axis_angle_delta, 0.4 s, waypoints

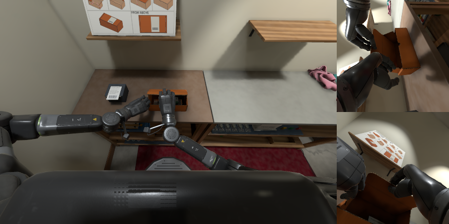R 451 33 954, 91 11 -40, 39 5 92, 0, tips 15 38 124, 20 52 125, 5 50 125, -13 49 122, -28 52 109. L 443 151 874, 81 6 -59, -20 96 -19, 27, tips 15 -25 124, 21 -67 125, 4 -67 125, -12 -67 122, -28 -70 109. Base. Head 0 58. Camera 66 2 1410, 52 0 -86, 0 -100 0

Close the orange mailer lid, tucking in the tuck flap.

right position: -0.3 0.0 -0.6; rotation: 0.08 -0.97 0.23 1.4; gripper: 0.0; thumb: 0.1 1.6 -0.6; index: 0.0 -0.5 -0.2; middle: 0.0 -0.5 -0.2; ring: 0.0 -0.4 -0.2; little: 0.1 0.0 0.0
left position: 0.9 3.0 1.3; rotation: -0.08 0.98 0.20 18.0; gripper: 2.0; thumb: 0.0 -0.6 -0.1; index: 0.0 0.3 -0.1; middle: 0.0 0.1 0.0; ring: 0.0 0.2 0.0; little: 0.0 0.2 0.0
